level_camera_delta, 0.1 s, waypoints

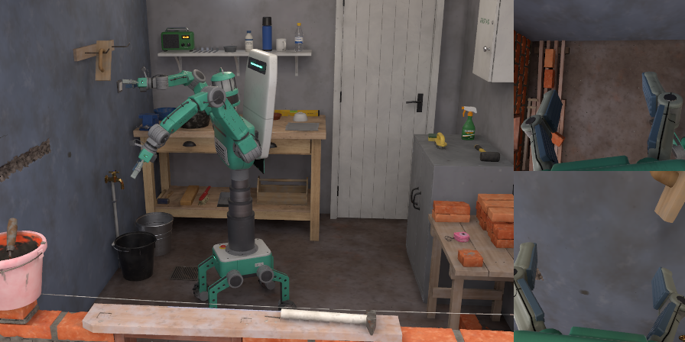R -767 508 3251, -100 0 -9, -9 36 93, 116. L -576 801 2491, -56 82 -7, -12 0 99, 90. Base. Camera 1881, 0 30 95, 100 1 0

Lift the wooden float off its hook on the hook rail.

R501500501500500500500 L501499501500500500500 B512483460
